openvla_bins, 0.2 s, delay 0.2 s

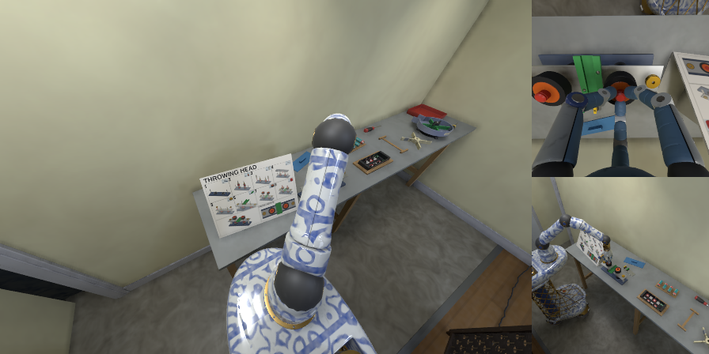R 271 -1 896, -1 67 74, -100 -2 1, 14, tips 0 -15 146, 13 8 147, -13 8 148. Base. Camera 803, 0 -67 -74

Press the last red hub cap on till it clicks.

130 116 112 128 128 128 43 128 126 128 129 129 128 126 130 128 128 128 128
